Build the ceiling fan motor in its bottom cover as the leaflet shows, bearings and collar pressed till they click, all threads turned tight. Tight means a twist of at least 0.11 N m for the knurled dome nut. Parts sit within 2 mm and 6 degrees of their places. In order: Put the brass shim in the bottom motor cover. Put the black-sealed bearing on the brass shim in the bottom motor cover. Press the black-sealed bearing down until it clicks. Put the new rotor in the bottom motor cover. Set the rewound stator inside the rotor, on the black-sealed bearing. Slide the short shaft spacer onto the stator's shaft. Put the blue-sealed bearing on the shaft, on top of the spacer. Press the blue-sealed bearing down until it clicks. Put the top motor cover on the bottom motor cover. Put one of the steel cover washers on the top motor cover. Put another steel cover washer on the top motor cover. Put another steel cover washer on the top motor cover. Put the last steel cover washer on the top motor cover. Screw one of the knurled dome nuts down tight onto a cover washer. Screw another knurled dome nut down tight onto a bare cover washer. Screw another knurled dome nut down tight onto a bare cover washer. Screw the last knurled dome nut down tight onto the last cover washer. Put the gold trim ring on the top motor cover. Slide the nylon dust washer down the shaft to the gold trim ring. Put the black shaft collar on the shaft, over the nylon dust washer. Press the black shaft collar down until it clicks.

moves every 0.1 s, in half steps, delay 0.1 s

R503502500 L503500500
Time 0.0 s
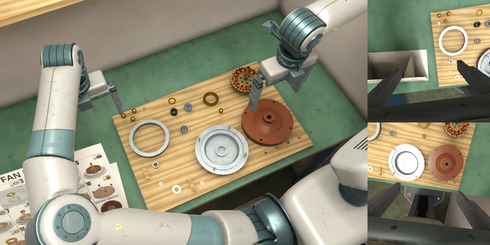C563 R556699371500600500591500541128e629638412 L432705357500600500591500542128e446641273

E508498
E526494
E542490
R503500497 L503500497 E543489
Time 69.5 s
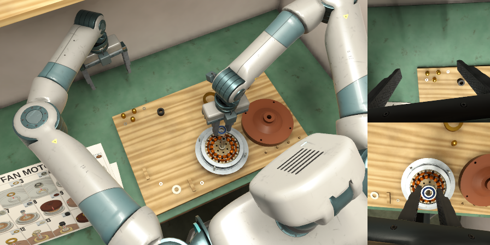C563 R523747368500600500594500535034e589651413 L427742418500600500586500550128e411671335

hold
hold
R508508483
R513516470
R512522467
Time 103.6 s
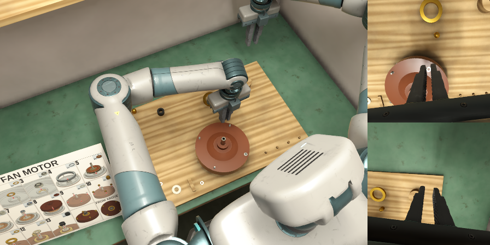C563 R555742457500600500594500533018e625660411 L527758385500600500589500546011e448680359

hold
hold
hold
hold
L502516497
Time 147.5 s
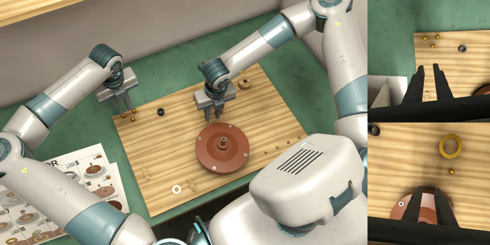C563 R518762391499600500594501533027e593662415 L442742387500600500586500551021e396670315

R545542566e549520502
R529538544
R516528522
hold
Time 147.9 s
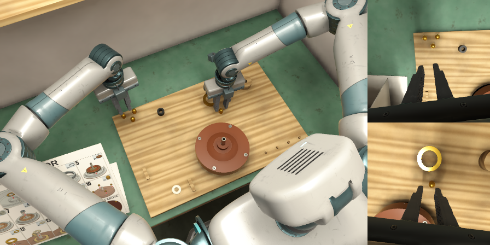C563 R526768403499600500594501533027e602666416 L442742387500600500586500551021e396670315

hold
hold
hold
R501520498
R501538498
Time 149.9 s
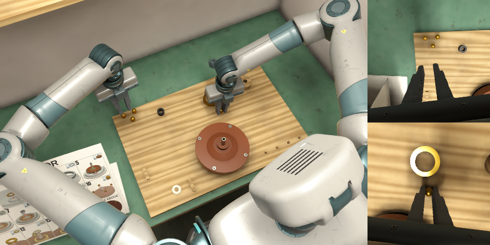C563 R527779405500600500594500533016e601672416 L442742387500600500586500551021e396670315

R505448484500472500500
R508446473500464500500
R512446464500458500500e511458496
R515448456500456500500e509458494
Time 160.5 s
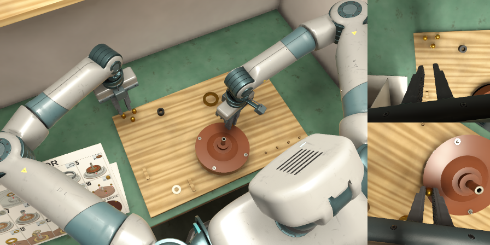C563 R533765383500600500420500440015e608675416 L442742387500600500586500551021e396670315

R502502497500654500500e507520500
R502502497500654500500
R502502497500654500500
R502502497500646500500e506522499
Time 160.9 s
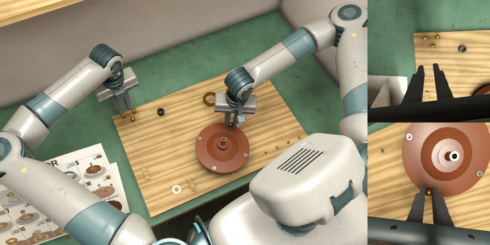C563 R534765383500600500402500519015e609678416 L442742387500600500586500551021e396670315

R501502496500608500500
R501502496500564500500
hold
hold
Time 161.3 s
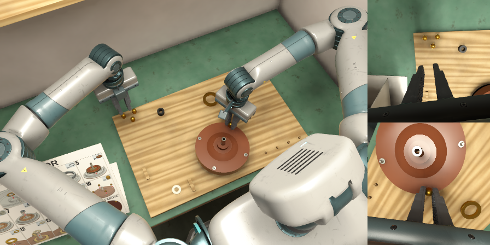C563 R534765383500600500427500568015e609681416 L442742387500600500586500551021e396670315

hold
hold
R501502496500452500510
R501502496500406500500e494486501
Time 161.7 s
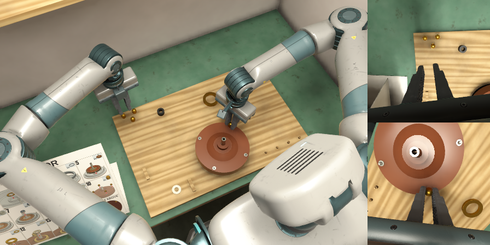C563 R534765383500600500428500570018e609681416 L442742387500600500586500551021e396670315

R501500498500366500500
R500500500500352500500e493472502
R500500500500348500500
R501500498499346502500
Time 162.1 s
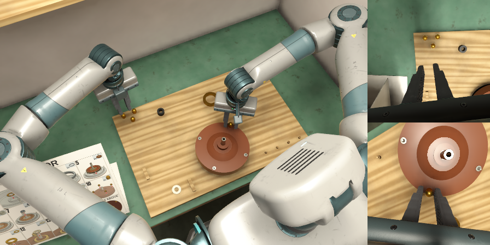C563 R534766383501600500400500509025e609679416 L442742387500600500586500551021e396670315

R501500498500346500500e499478502
R501500498500346500500
R500502497500346500500
R501502498500346500500e493478500
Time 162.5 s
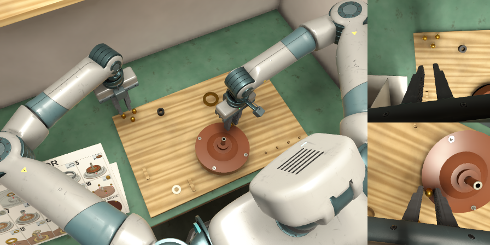C563 R534765383500600500426500433025e608676416 L442742387500600500586500551021e396670315

R501500498500346500500
R501500498500346500500
R501500498500346500500e491480498
R501500498500346500500
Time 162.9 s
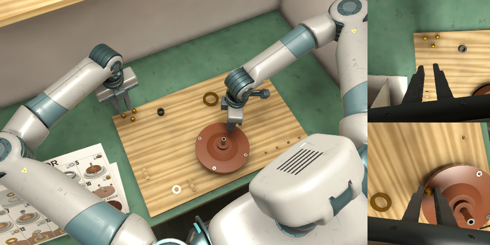C563 R534765383500600500501500400025e607673416 L442742387500600500586500551021e396670315

R501500498500346500500e491478498
R501502498500346500500
R501500498500346500500e491478498
R501502498500346500500
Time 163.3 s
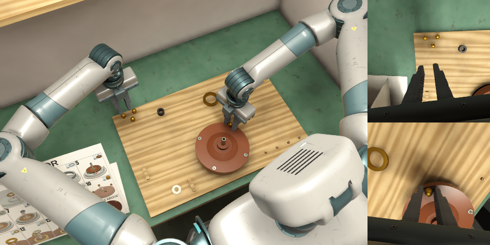C563 R534765383500600500575500433025e606669416 L442742387500600500586500551021e396670315

R501500498500346500500
R501500498500346500500e490482497
R501500498500346500500
R501500498501346498500e488476499
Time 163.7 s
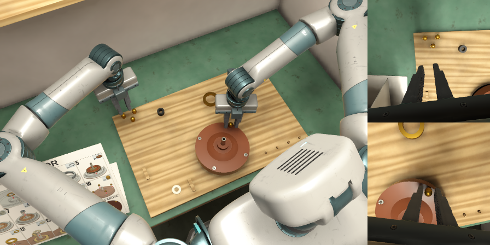C563 R534765383500600500599500511025e605667416 L442742387500600500586500551021e396670315

R501500498501346498500
R501500498501360498500
R501502498500438500500e496492499
R501502498500528500474
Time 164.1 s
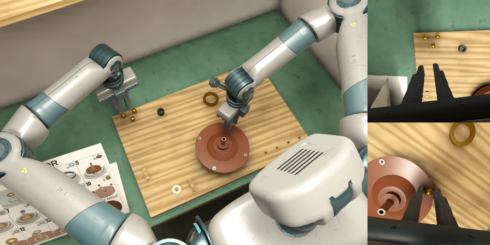C563 R534765383500600500562500579025e604663415 L442742387500600500586500551021e396670315

R501502498500602500500
R501502498500638500500e506516502
R501502498500650500500
R501502498500652500500e504516501
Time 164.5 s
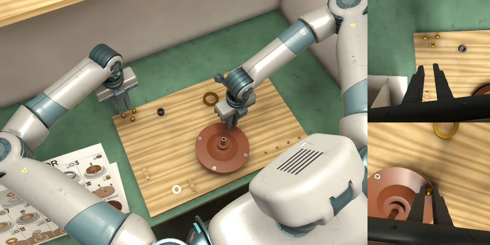C563 R534765383500600500591500542015e604665416 L442742387500600500586500551021e396670315

R501502498500654500500
R501502498500654500500e509520502
R503502500500654500500
R503502500500654500500e507520500
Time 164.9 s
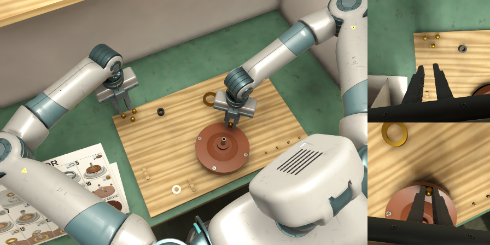C563 R533765383500600500592500461015e605667416 L442742387500600500586500551021e396670315

R503502500500654500500
R503502500500654500500e507516500
R503502500500654500500
R504502498500656500500
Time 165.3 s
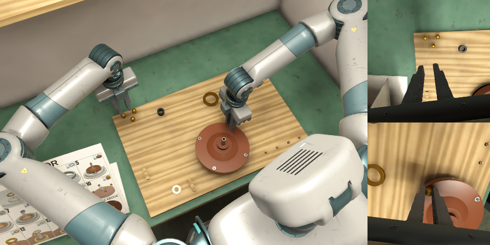C563 R533765383500600500543500410015e606671416 L442742387500600500586500551021e396670315

R504502498500656500500e506518499
R504502498500654500500
R504502498501654498500
R502502497501654498500e504524501
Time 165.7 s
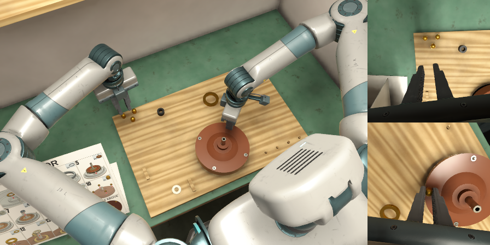C563 R533765383500600500452499412015e608673416 L442742387500600500586500551021e396670315

R502502497501654498500
R502502497501654498500e503518502
R502502497500654500500
R502502497500654500500e501520498
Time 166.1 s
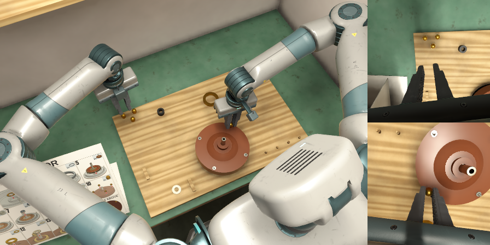C563 R533765383500600500406500467015e609677416 L442742387500600500586500551021e396671315

R502502497500654500500
R502502497500646500500e501518498
R502502497500608500500
R502502497500564500500
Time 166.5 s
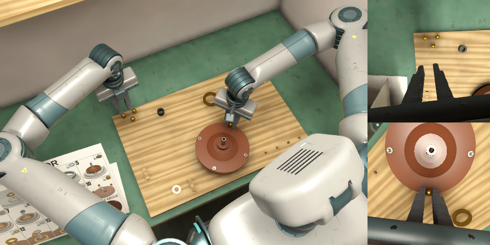C563 R534765383500600500417500555015e610680416 L442742387500600500586500551021e396670315

hold
hold
hold
hold
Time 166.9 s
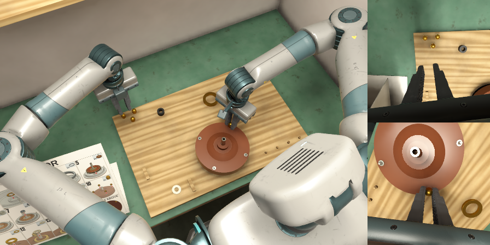C563 R534765383500600500429500570015e610681416 L442742387500600500586500551021e396670315

R501502496500452500510
R501502496500406500500
R500502497500366500500e492480501
R500500500500352500500
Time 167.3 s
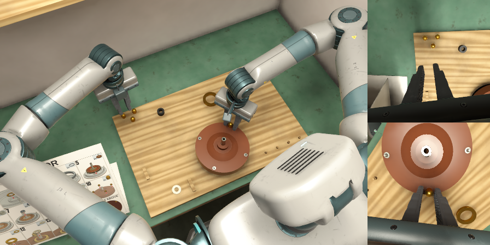C563 R534766383500600500412500548025e610681416 L442742387500600500586500551021e396670315

R500500500500348500500
R501500498500348500500e494478501
R501500498500346500500
R501500498500346500500e490474500
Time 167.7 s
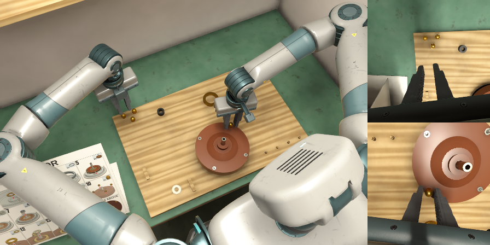C563 R534766383500600500402500478025e609678416 L442742387500600500586500551021e396670315

R501502498500346500500
R501502498500346500500
R501500498500346500500e493480500
R501500498500346500500
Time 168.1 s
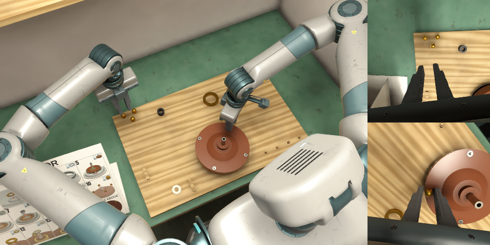C563 R534766383500600500460500408025e607674416 L442742387500600500586500551021e396670315

R501502498500346500500e494474501
R501500498500346500500
R501502498500346500500
R501502498500346500500e491482498
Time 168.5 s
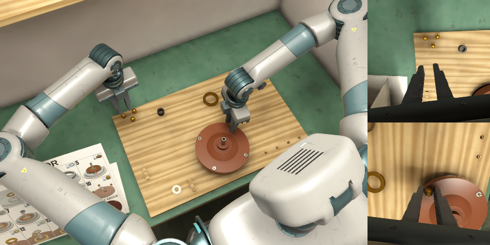C563 R534766383500600500541500409025e606671416 L442742387500600500586500551021e396670315

R501502498500346500500
R501500498500346500500e491476498
R500500497500346500500
R501500498500346500500
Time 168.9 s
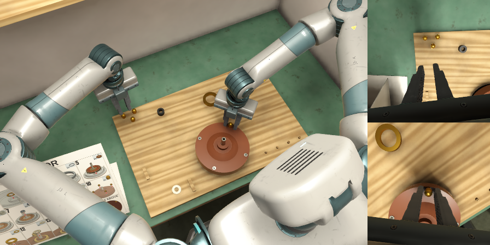C563 R534766383500600500595500469025e605668416 L442742387500600500586500551021e396670315

R501502498500346500500e491478498
R501500498500346500500
R501500498500346500500
R501500498500360500500
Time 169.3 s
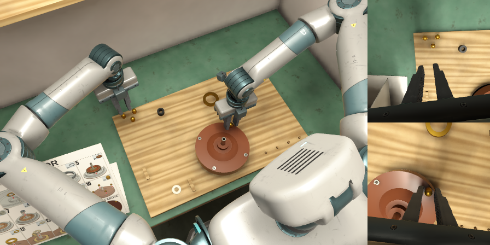C563 R534766383500600500591500541025e604665416 L442742387500600500586500551021e396670315

R501500498500438500500e494492498
R501502498501528498475
R501502498501602498500
R501502498500638500500e504518501
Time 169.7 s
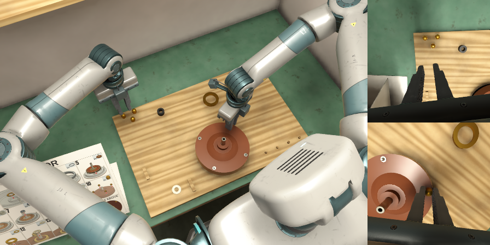C563 R534766383500600500569500573015e603663415 L442742387500600500586500551021e396670315

R501502498500650500500
R501502498500652500500
R501502498500654500500e504518501
R501502498500654500500
